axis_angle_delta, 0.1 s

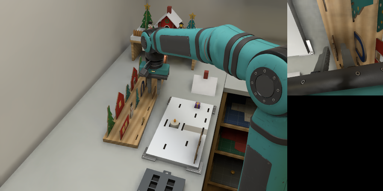R 624 -147 863, 0 0 -100, 82 57 0, 26. Camera -29 444 1497, 62 -51 -60, -64 -77 -1

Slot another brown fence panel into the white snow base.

position: 0.0 0.0 -0.2
